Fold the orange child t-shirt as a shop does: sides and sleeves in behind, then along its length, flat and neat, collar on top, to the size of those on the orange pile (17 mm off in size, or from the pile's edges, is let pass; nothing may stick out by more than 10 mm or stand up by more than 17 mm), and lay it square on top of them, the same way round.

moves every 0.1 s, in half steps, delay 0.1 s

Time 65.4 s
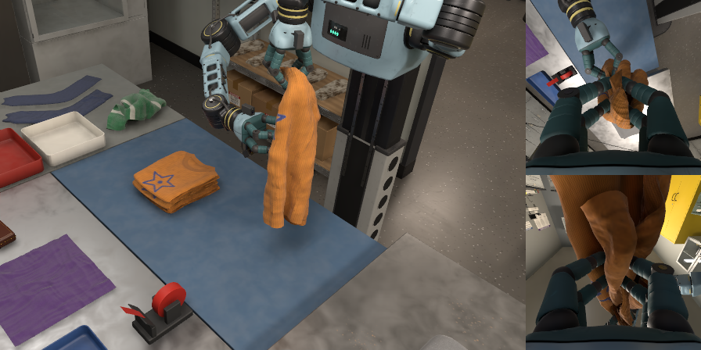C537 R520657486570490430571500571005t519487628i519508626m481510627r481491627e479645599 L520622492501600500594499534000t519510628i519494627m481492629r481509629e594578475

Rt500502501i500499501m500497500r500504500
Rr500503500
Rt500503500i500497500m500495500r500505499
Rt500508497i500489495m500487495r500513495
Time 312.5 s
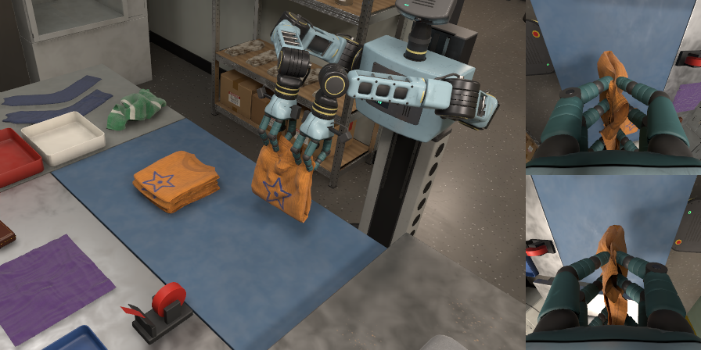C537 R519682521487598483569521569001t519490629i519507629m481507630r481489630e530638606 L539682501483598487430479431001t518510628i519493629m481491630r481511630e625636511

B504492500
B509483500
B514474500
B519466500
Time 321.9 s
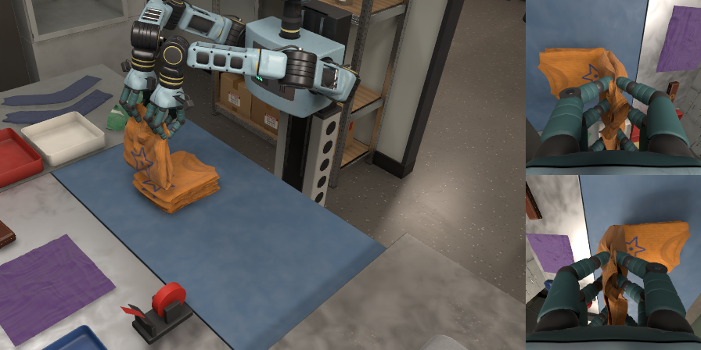C537 R425682548487598483569521569001t519490629i519507629m481507630r481489630e436638633 L445682528483598487430479431001t518510628i519493629m481491630r481511629e531636538

R493518493498498501500 L496518493
R492524491497496502500 L495526492498496504500
R493532493 L496532493498496504500
R497536495496496505500 L500536496496496505500
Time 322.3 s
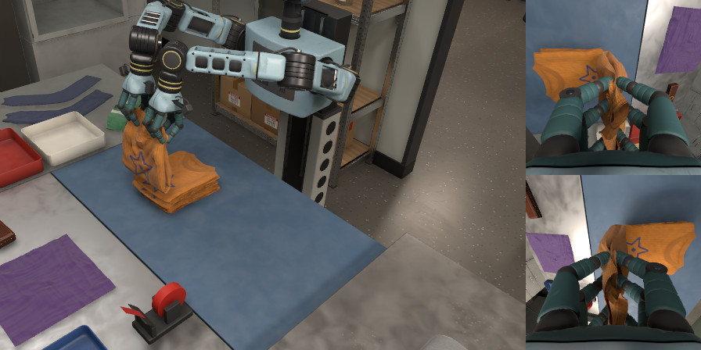C537 R424685546486597482568522570001t519490629i519507629m481507630r481489630e435639633 L444686526483597486432478431001t518510628i519493629m481491630r481511629e531638538

R503538501494498506500 L504538502494496506500
R507538507493498507500 L510538508493498507500
R515536516491498508500 L515534516491498508500
R521532522489498509500 L521530522490500511500
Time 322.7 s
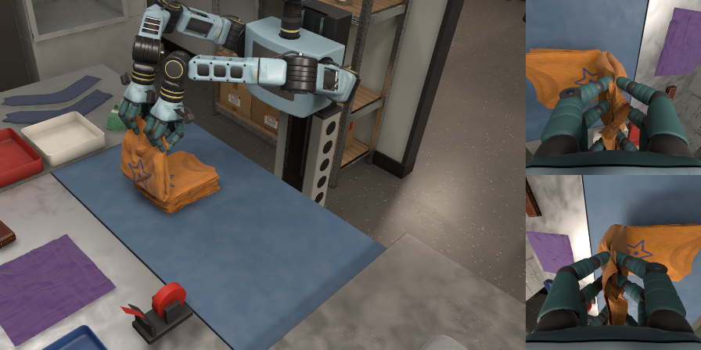C537 R424692546483596479566527570001t519490629i519507629m481507630r481489630e433641634 L445692526480596482434473430001t518511628i519493629m481491630r481511629e532639536

R527524528489500509500 L527524528490500511500
R529518531489500509500 L531518530490500511500
R530514533489500509500 L533514534491500508500
R531514535491500508500 L533514534491500508500
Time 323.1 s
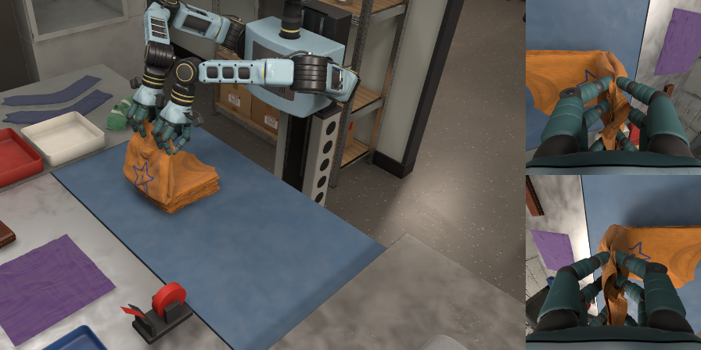C537 R428696550478594473564535568001t519489629i519507629m481507629r481489630e430640640 L448696530474594476436465432001t518511629i519493629m481491630r481511630e538637533

R531514535491500508500 L531516535491500508500
R531516535491500508500 L530516533491500508500
R530518533491500508500 L530518533491500508500
R531520530493500507500 L531520530493500507500
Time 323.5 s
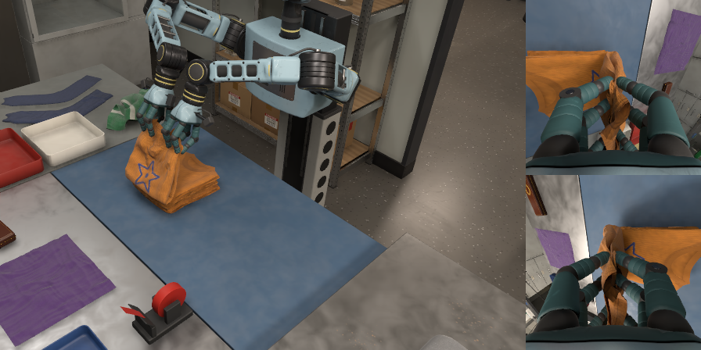C537 R432699556473591467562542566001t519489629i519507629m481507629r481489630e428639646 L453699536469591471438458434001t518511629i519493629m481491630r481511630e542634532

R528524530493500507500 L530524528493500507500
R527526528493500507500e499494513 L527526528493500507500e509488504
R527526528493500507500 L527526528493500507500
R527528528493500507500 L524526527493500507500
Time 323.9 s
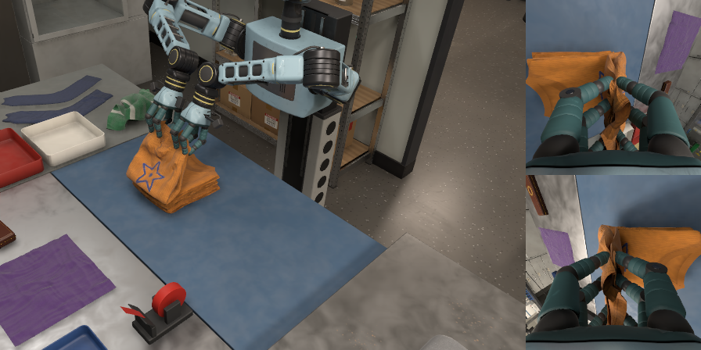C537 R437703560469588463560548564001t519489629i519507629m481507629r481489630e427638650 L458703540465588467440452436001t518511629i519493629m481491630r481511630e545632532

R526530526493500507500 L526528526493500507500
R523532526493500507500 L523530526493500507500
R522532524493500507500 L522532524493500507500
R521534522493500507500 L522534524493500507500
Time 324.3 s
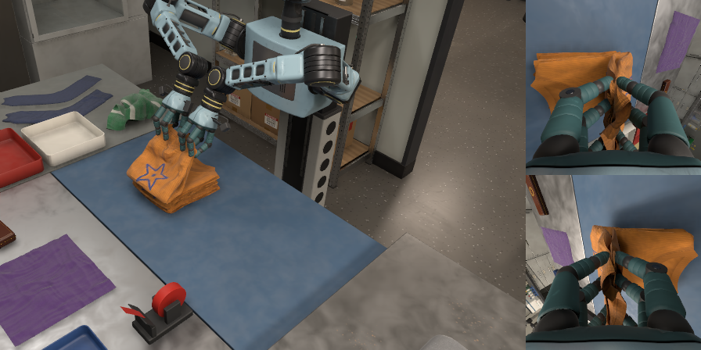C537 R440708564465585459558553561001t519489629i519507629m481507629r481489630e427638651 L461708544462585463442447438001t518511629i519493629m481491630r481511630e546631533

R521534522493500507500 L521536522493500507500m500535473
R520536520493500507500 L520536520491500508500
R520536520493500507500 L519536519491500508500
R519538519493500507500e500510486 L519538519491500508500
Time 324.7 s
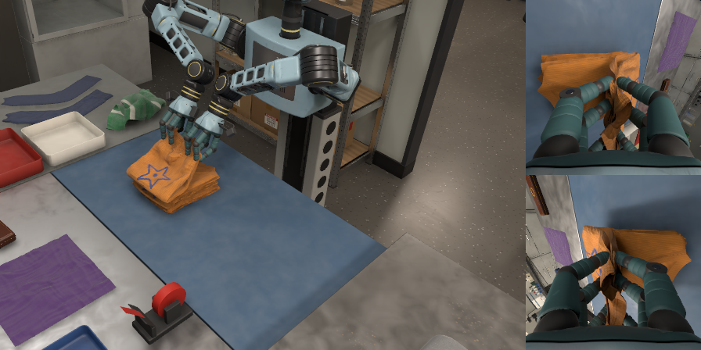C537 R444714567462581456556558559001t519489629i519507629m481507629r481489630e426639651 L464714548458581459444442441001t518511629i519493629m481491629r481511630e544631533

R518538517491500508500 L518538517493500507500
R515540516492500510500 L518540517493500507500
R514540515491500508500 L514540515493500507500e471514507
R514540515493500507500 L514540515491500508500
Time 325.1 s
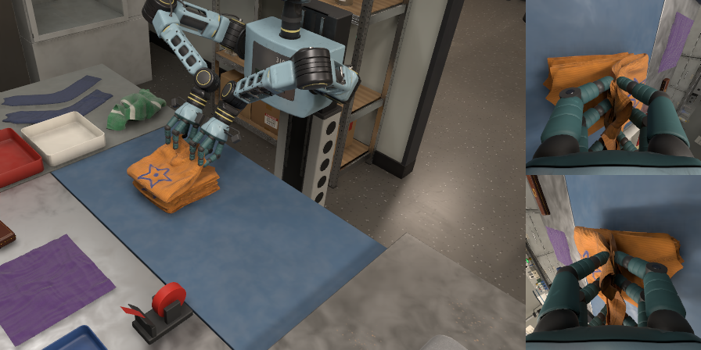C537 R446720570458577452553564556001t519489629i519507629m481507629r481489630e426641649 L467720550455577456447437444001t518511629i519494629m481492629r481511630e540634534

R513538513493500507500 L513538513493500507500
R512534511493500507500 L511534510493500507500
R508526509494500506500 L510528508494500506500
R506520506496500505500 L506520506
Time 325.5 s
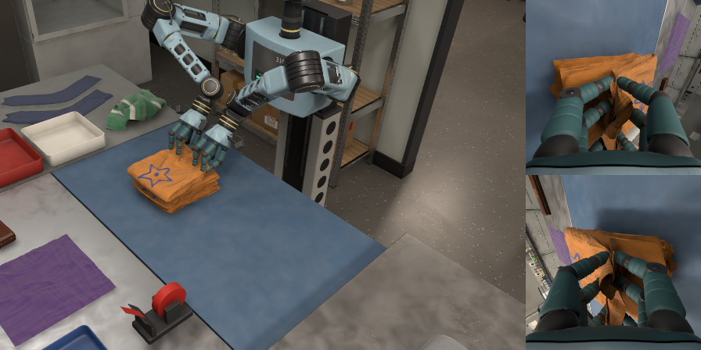C537 R448727572455573449550568553001t519489629i519506629m481507629r481488630e426645645 L469727552452574452450432446001t518511629i519494629m481492629r481512630e535636535

L503512505498502504500
L502504503
L503500501498500501500
hold
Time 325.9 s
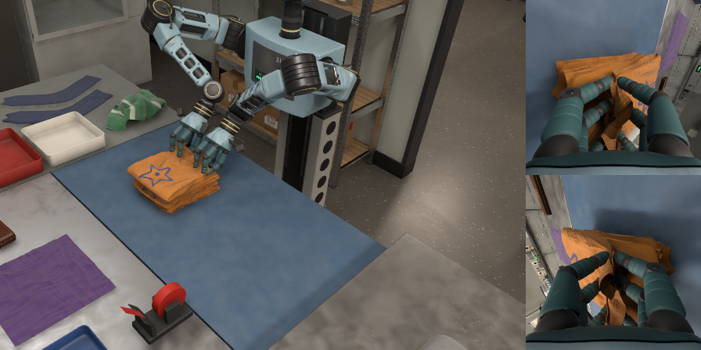C537 R448729572454572448549569552001t519489629i519506629m481506629r481488630e426647643 L469729553450572452451431448001t518511629i519494629m481492629r481512630e533639535

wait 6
R504500502 L502500503
hold
R505502504 L505502504
R506502506 L505502504
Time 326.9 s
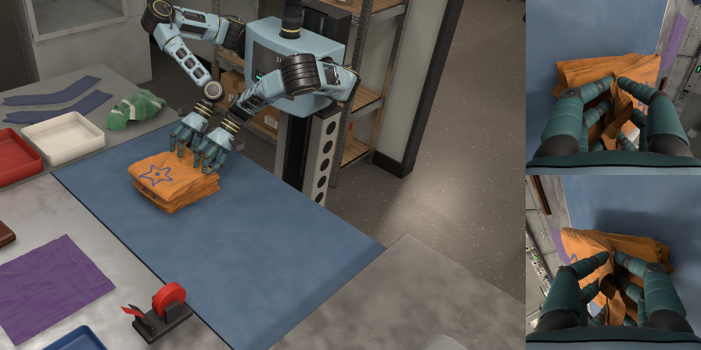C537 R448729572454572448549569552001t519489629i519506629m481506629r481488630e426647643 L469729553450572451451430448001t518511629i519494629m481492629r481512630e533639535

R507504507500502500500 L506504506500502500500
R507504507 L506504506
R507504507 L507504507
R507504507 L509504506
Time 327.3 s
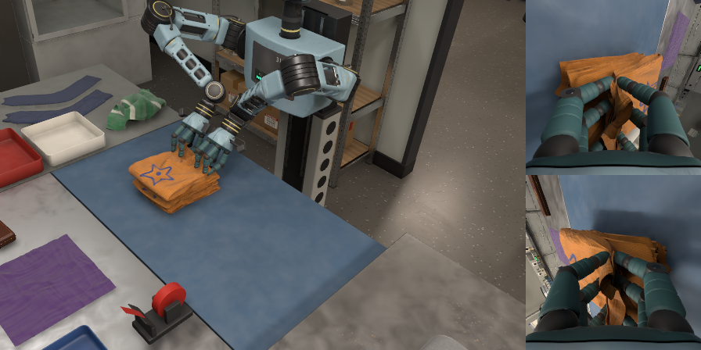C537 R449730573454572448550569552001t519489629i519506629m481506629r481488630e426648643 L470729553450572452450431448001t518511629i519494629m481492629r481512630e533639535

R507504507 L507504507
R507504507 L507506507500502500500
R507504507e505500492 L506506506
R506506506 L506504506
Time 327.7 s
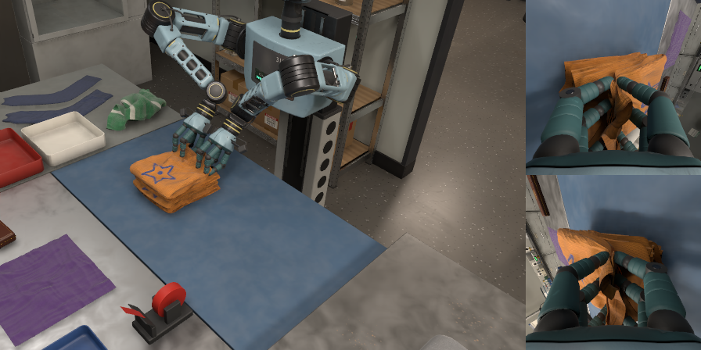C537 R450730574454572448550569552001t519489629i519506629m481506629r481488630e426648642 L471730554450572452450431448001t518511629i519494629m481492629r481512630e532640535

R506504506 L505504504
R505504504 L505502504
hold
hold
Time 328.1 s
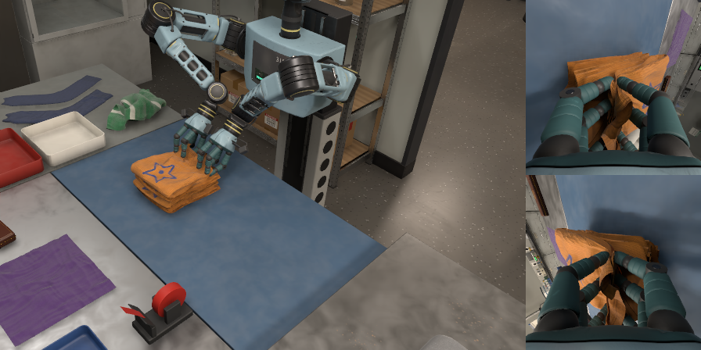C537 R451731575454572448550569552001t519489629i519506629m481506629r481488630e426648641 L471731555450572452450431448001t518511629i519494629m481492629r481512630e532640535

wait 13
R499492503 L499492503498498501500
R497486502t500524486i500467474m500467474r500538472 L498488504t500476486i500533474m500534474r500462472e498488508
R496486500t500518491i500474483m500475483r500531481 L497486502500498500500t500481491i500526483m500527483r500469481
R494488499t500505498i500494496m500494496r500512494 L497488499t500495498i500506496m500508496r500488495
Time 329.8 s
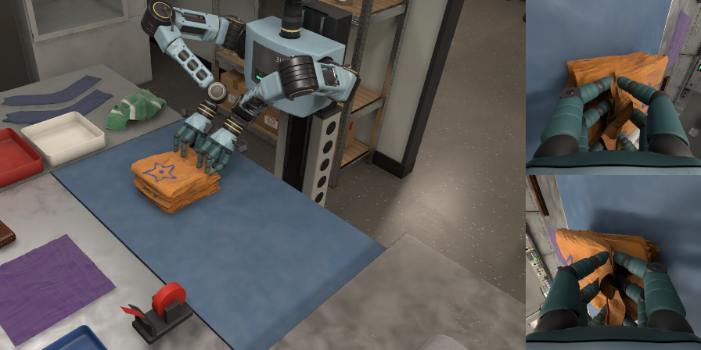C537 R450730575454572448550569552001t519489629i519506629m481506629r481488630e426648642 L471730555450572452450430448001t518511629i519494629m481492629r481512630e532640536

R496490498t500496502i500508502m500508502r500497500 L498492497t500504502i500492502m500494502r500503501
R498492497t500491502i500514502m500513502r500492501 L498492497t500509502i500486502m500488502r500508501
R498494497t500490502i500514502m500514502r500490501 L496492498t500510502i500485502m500488502r500510501
R498494497t500492501i500511501m500511501r500491501 L496492498m500489500r500509500
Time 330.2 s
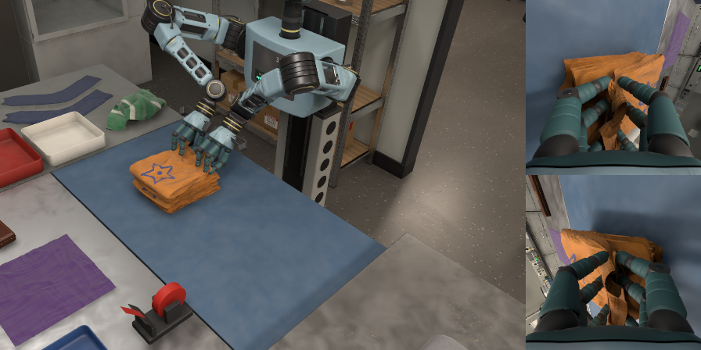C537 R449729575454572448550569552011t519485630i519512630m481513630r481486631e426647643 L471729555450572452450431448011t518515630i519488630m481486631r481514631e532638536

R499494498t500496500i500505500m500505500r500495500 Li500495500m500495500r500505500
R500494500i500502500m500502500r500497500 L500496500t500502500i500498500
R502494503 L504496502
R506496506 L506496506
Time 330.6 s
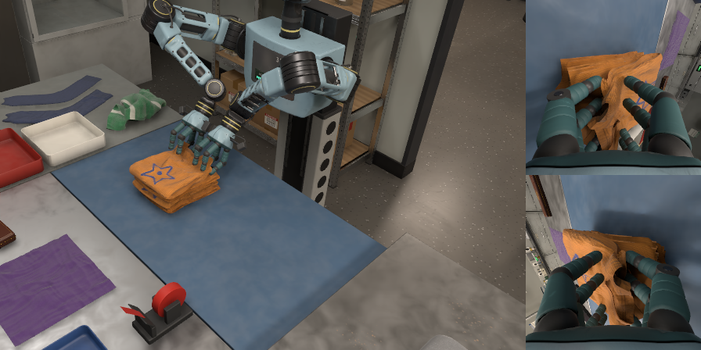C537 R449728574454572448550569552028t519478631i519522631m481522631r481478631e426647644 L470728554450572452450431448028t518522631i519478631m481477631r481522631e533638536

R512498511 L511498510
R517500515 L517500515
R520502520502498499500 L520502520
R522502524e502496499 L525502524502500499500
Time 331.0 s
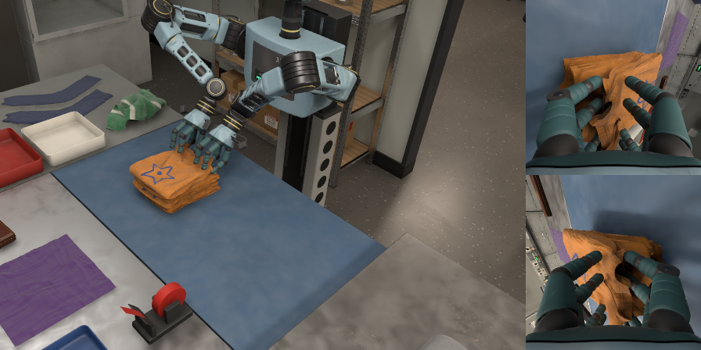C537 R450728576454572448550569552028t519478631i519522631m481522631r481477631e426647644 L471728556450572452450431448029t518523631i519478631m481477631r481522631e533638536

R526502526502500496500e502494499 L526502526503500498500
R528500530504500495500 L528500530504500495500
R530500528506500494500 L528500530506500494500
R528498530507500493500 L528498530507500493500
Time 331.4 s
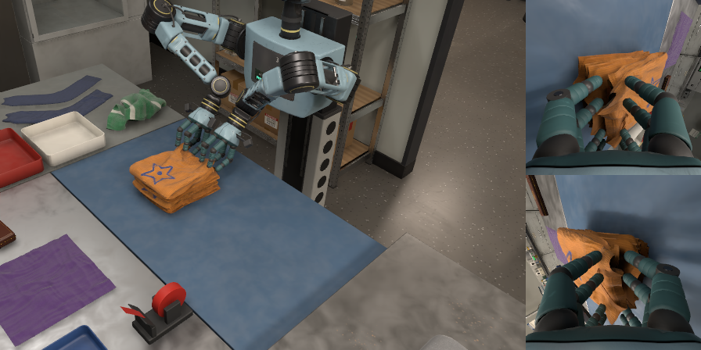C537 R454728580455573449551568553028t519478631i519522631m481522631r481477631e426646644 L475728560451573453450432447029t518523631i519478631m481477631r481522631e532638537

R527498528511500491500 L527498528511500491500e506492498
R523494526512500490500 L523494526511500488500
R520488520516500488500 L520488520515500486500
R515482516516500485500 L515482516516500485500
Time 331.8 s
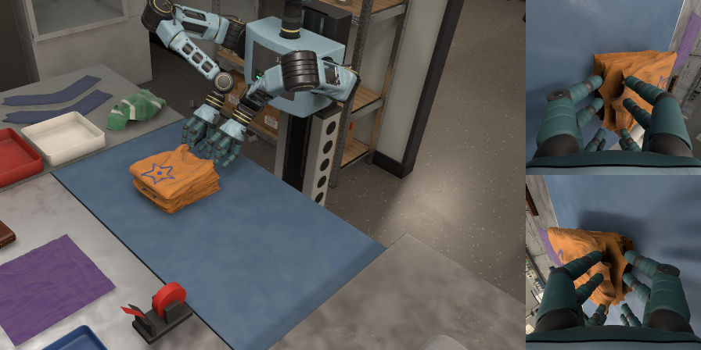C537 R459728584459578453554562557028t519478631i519522631m481522631r481477631e426645645 L479728564455578457446437444029t518523631i519478631m481477631r481522631e533637537

R509474511516500485500 L511474510518500484500
R507470507516500485500 L507470507516500485500
R505476504511500488500 L503476505511500488500
hold
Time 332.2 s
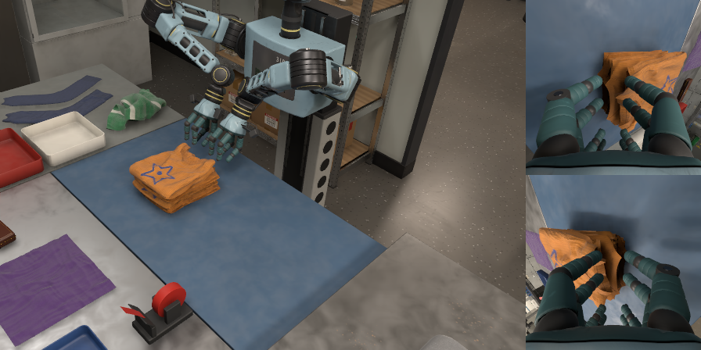C537 R460725587466585461559552562028t519478631i519522631m481522631r481477631e425643649 L482725567462585464441448438029t518523631i519478631m481477631r481522631e538635534

hold
hold
hold
R497492499502500499500 L503492493503500498500
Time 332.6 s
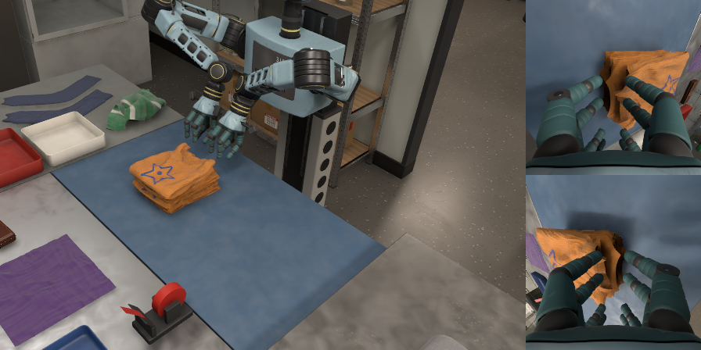C537 R461723587469587463560548563028t519478631i519522631m481522631r481477631e425642651 L482723567465587467440451437029t518523631i519478631m481477631r481522631e540634534

R491484501504502495500e502488518 L503484486506500494500
R483472499511502491500e499486532 L502472477509502492500
R473464498513504487500 L501462468513502487500
R464456495518504484500 L498456459518504484500
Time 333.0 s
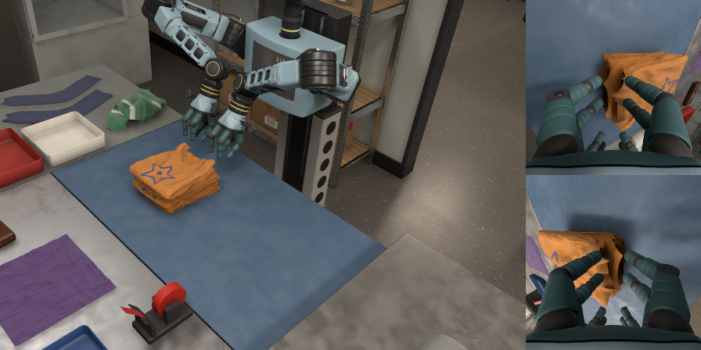C537 R459720587471590467562544565028t519478631i519522631m481522631r481477631e425641653 L482720564468590470438456435029t518523631i519478631m481477631r481522631e543634532

R457454492520504480500 L493454452520504480500
R452458488522504479500 L490458447520504480500
R451464486519502478500 L488464444520502480500e530512484
R449470483518500479500 L484472444522502482500e519516485
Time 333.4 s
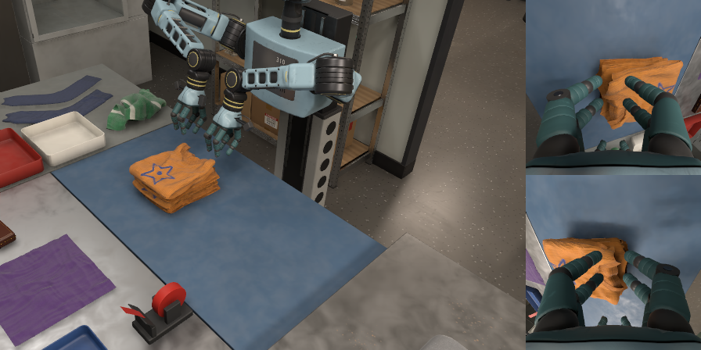C537 R452713586481596478568529567028t519478631i519522631m481522631r481477631e424640660 L481713557477596481432471433029t518523631i519478631m481477631r481522631e553635528

R445474480515498479500 L483476442523500483500
R442480475515496479500 L478480443522498486500
R440484472513496480500 L474484441520496487500
R441488471513496483500 L472488444519496488500
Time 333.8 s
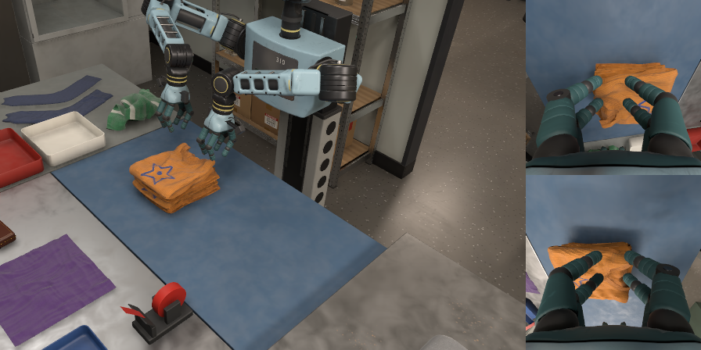C537 R442709582494599487570514570028t519478631i519522631m481522631r481477631e423643662 L478709547487599494430487430029t518523631i519478631m481477631r481522631e555638525

R445490473511496484500 L472490449516498488500
R456494478509498487500 L477494460512498490500
R469496484506498491500 L484496470510498494500
R482498490 L491498482
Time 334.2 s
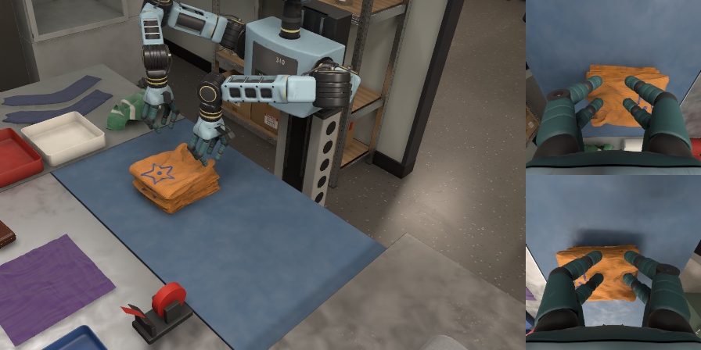C537 R434708578504600494569502572028t519478631i519522631m481522631r481477631e422645657 L473708539494600504431499428029t518523631i519478631m481477631r481522631e552642524

R492498495502500499500 L497498492502500499500
hold
L501498502
hold
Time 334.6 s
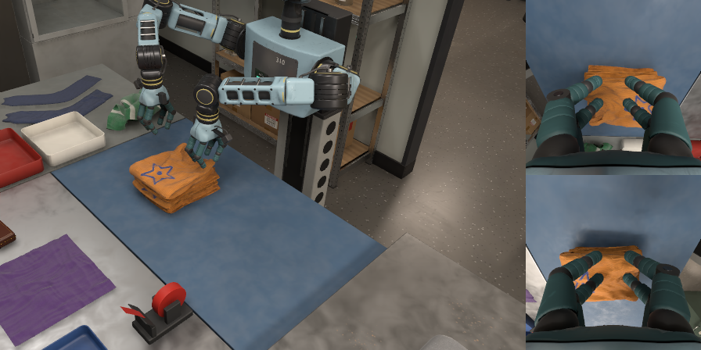C537 R432708577505600495569500572028t519478631i519522631m481522631r481477631e422646656 L472708537495600505431501428029t518523631i519478631m481477631r481522631e551643524

hold
R498500494 L494500499
R496500486r500501500 L485500495t500499500m500501500
R491500475 L475502490
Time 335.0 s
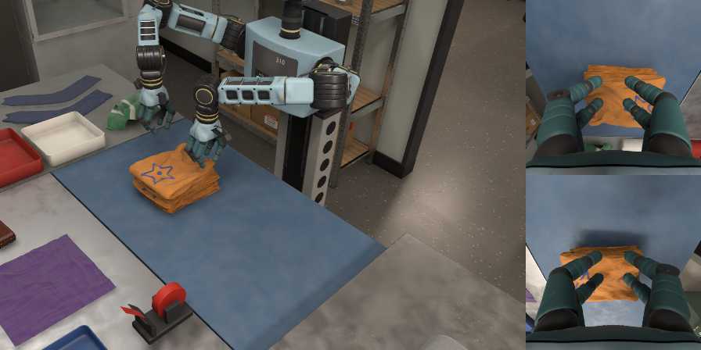C537 R432708576505600495569500572028t519478631i519522631m481522631r481477631e423646655 L472708537495600505431500428029t518523631i519478631m481477631r481522631e550643524

R486502464t500501500i500499500m500498500r500502500 L465502486t500498500i500501500m500502500r500498500
R484506456m500499500r500501500e513502449 L456506483t500499500m500501500r500499500
R481508451501500502500m500498500r500502500 L452508481t500499500m500501500r500499500
R482510450m500499500r500501500 L452510481498500501500
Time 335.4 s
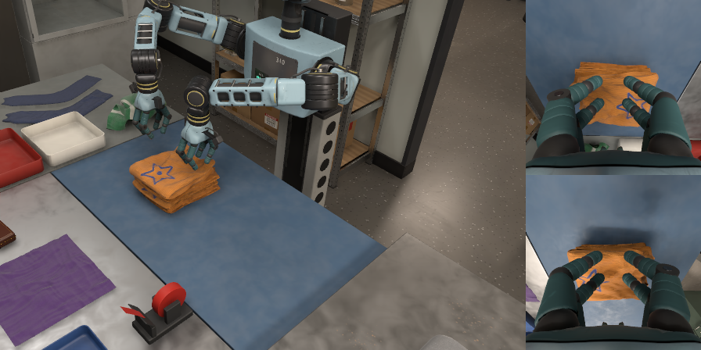C537 R429709570505600495569500572027t519478631i519522631m481521631r481479631e424647650 L465709534496600505431501428027t518521631i519478631m481479631r481521631e545644526

R483512451t500501500i500499500m500499500r500502500 L454514484i500501500
R487516456r500500499 L457516485497498499500
R487518461m500499500r500501500 L461520487t500499500m500501500r500499500
R489520464i500499500r500499500 L465520489i500501500
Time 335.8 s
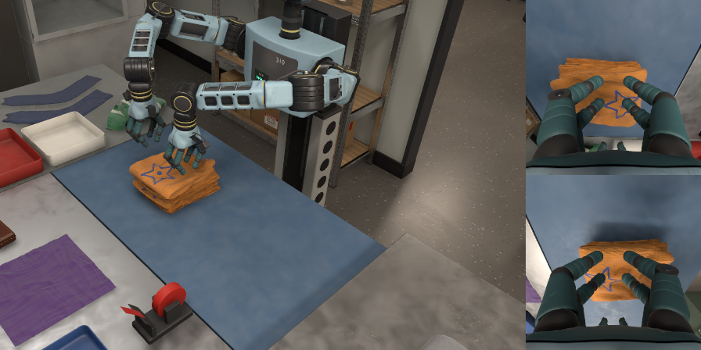C537 R426711562505600496569500572025t519479631i519521631m481520631r481480631e426648641 L457711531496600505431501427026t518521631i519479631m481479631r481521631e537647529

R490522466499500503500r500501500 L469522491498500501500
R495524470t500504499i500494498m500494498r500506498 L474522493i500501500m500501500r500499500
R497526473t500501500i500499500m500500501r500501500 L478526495
R499530477m500501500r500499500 L479530497498500501500
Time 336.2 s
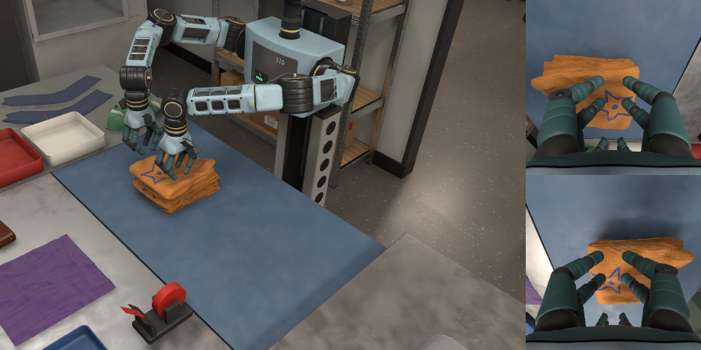C537 R424715556504600496569500572021t519481631i519518630m481518630r481482630e429651635 L452715530496600504431501427024t518520631i519480631m481480631r481520631e531651531

R502534480i500502501 L483536499
R502540485500500500500 L486542500
R504546488 L490544499
R505544492 L494544502
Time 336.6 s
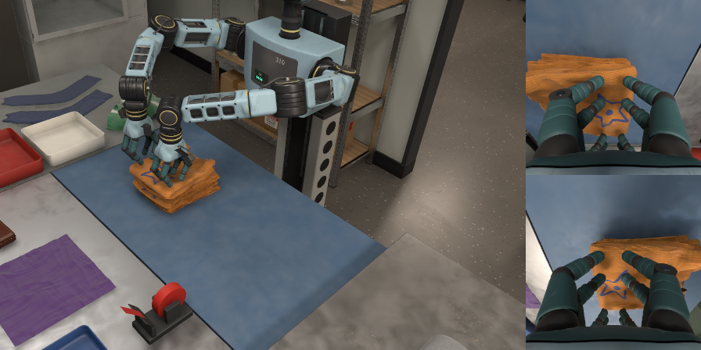C537 R424721552504600497569500572022t519481631i519519631m481520631r481480631e430655630 L449721529496600504431500427024t518520631i519480631m481480631r481520631e527654533

R503540498 L498538501
R501530502 L502530503
R501522502 L504522502
R501514502 L504514502
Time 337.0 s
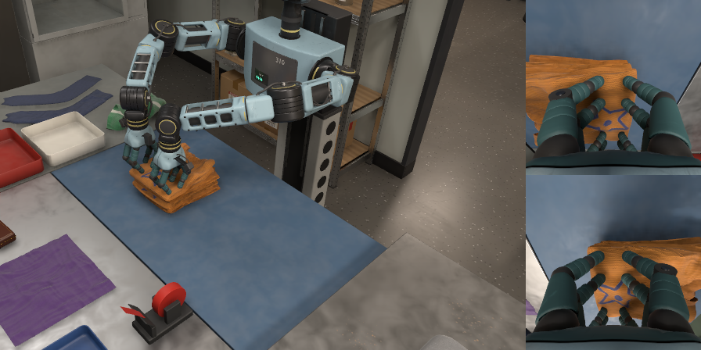C537 R424728551504600497569500572022t519481631i519519631m481520631r481480631e431658629 L448728529496600504431500427024t518520631i519480631m481480631r481520631e526658534

hold
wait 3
R501500502 L501500502
R501502502 L501502502
R501504502 L501504502
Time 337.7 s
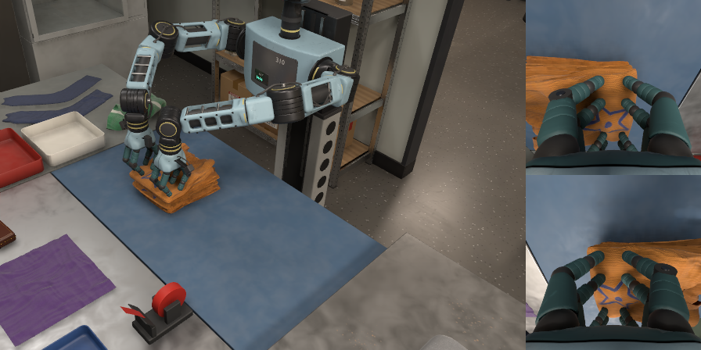C537 R424729551504600496569500572022t519481631i519519631m481520631r481480631e431659629 L448729529496600504431500427023t518520631i519480631m481480631r481520631e526659533

R502506503 L503506501
R504506502m500500501 L503506501
L503506501
R503504501
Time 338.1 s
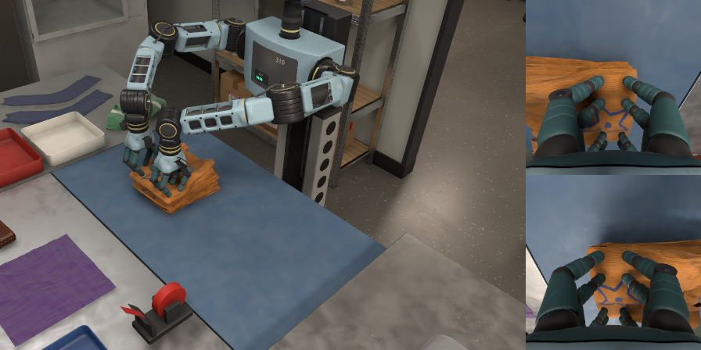C537 R424730552504600496569500572022t519481631i519519631m481520631r481480631e431660629 L448730529496600504431500427023t518520631i519480631m481480631r481520631e525659533

R501502502
hold
Rr500500501
Li500500501
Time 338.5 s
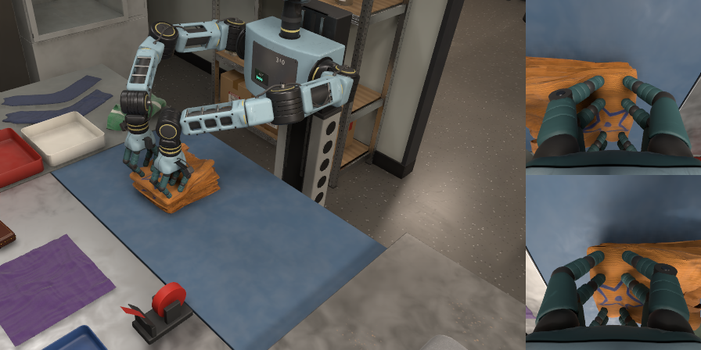C537 R424731552504600496569500572022t519481631i519519631m481519632r481480631e431660628 L448731529496600504431500427023t518520631i519480631m481480631r481520631e525660533

hold
Rm500501500
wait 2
R501502502m500501499 L501502502
R503506501501500502500 L501506502499500498500
R503510501 L502510503
R503512501 L504512502i500500499
R501514502501500502500r500500499 L503514501497500499500
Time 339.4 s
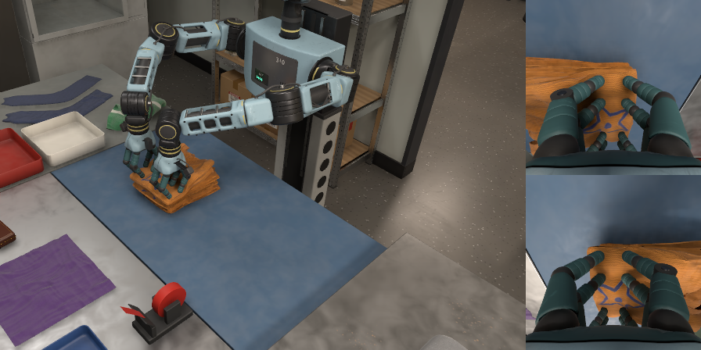C537 R424731551504600497569500572022t519481631i519519631m481520631r481481631e431660628 L448731529497600504431500427023t518520631i519480632m481481631r481520631e525660534

R501512502 L503512501m500499500
R501510502m500500501 L501510502
R501508502r500499500 L501508502
Rm500501501
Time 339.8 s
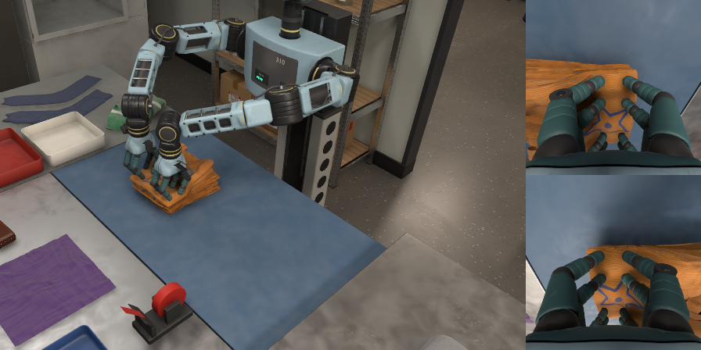C537 R424733551503600497569500572022t519481631i519519631m481519630r481481630e431661627 L448733529497600503431500427023t518520631i519481631m481481631r481520631e524661534

Ri500501500m500501501
Rr500498501 Li500499501m500498501
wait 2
Li500499501
Rm500502501 Lt501500500
Ri500502501
Li500499500
Rt499499501
Lm500498501
hold
Rt500499500 Lt499500500
R501504502 L502502499
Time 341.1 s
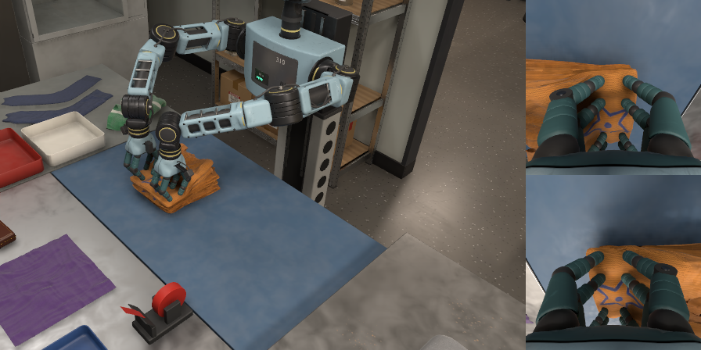C537 R424734551503600497569500572024t518480632i519520631m481520631r481480631e431662627 L448734529497600502431500427023t519520631i519480631m481480631r481520631e524661534

L502504499i500499500
R501506502 L503506501
R501506502r500499501 Lt500500499m500498500
Rt501500499m500502500
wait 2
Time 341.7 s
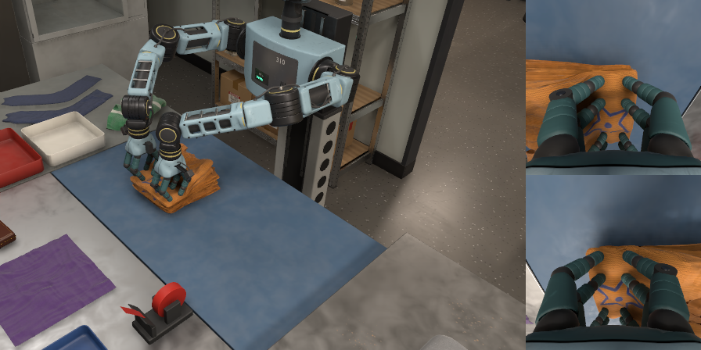C537 R424734551503600497569500572024t519480631i519520631m481520631r481481631e431662627 L448734529497600502431500427023t518519630i519480631m481480631r481519631e524661534

Ri500501500 Lt500501501i500498501
Lt501500500i500503499m500503499r500496499
Lt500496499i500509497m500509497r500491497
Rt500500501r500498500 Lt500493498i500513496m500513496r500487496
R501498502 L500498500i500509497m500510497r500490497
R501490502 L500490500t500497500i500504500m500504500r500495499
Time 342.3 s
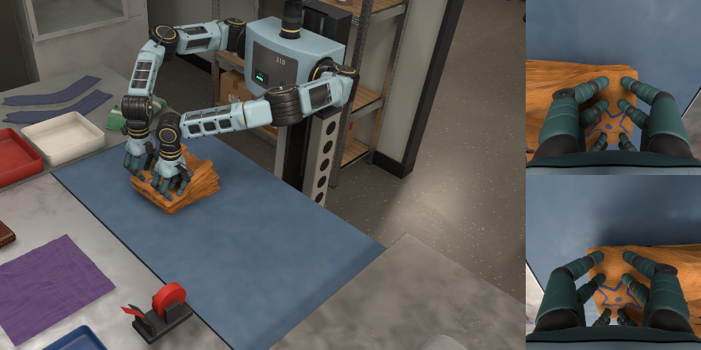C537 R424734551503600497569500572024t519480631i519520631m481520631r481481631e431662627 L448734529497600502431500427011t519515629i519489628m481489628r481511629e524661534

R501478502 L500476500t500500501i500499501m500499501r500500501
R501466502t499500500 L503464501i500498502m500497502r500502502
R502454503m500501501 L503452501501500502500r500503502
R502446503499500498500i500500501 L504446502i500498501
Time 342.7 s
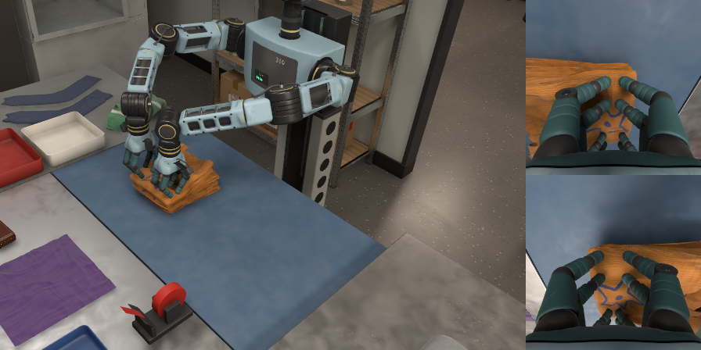C537 R424731551503600497569500572024t519480631i519520631m481521631r481480631e431661628 L448731529497600502431500427009t518515630i519489629m481489629r481510629e525660534

R503444505i500499500m500499500r500501500 L504444502t500503501i500494502m500494502r500506502
R504446507i500499500 L508446505503500501500t500505501i500492501m500492501r500508501e504472502
R509448514 L513448509i500493501m500493501
R513450520 L520450513r500505500
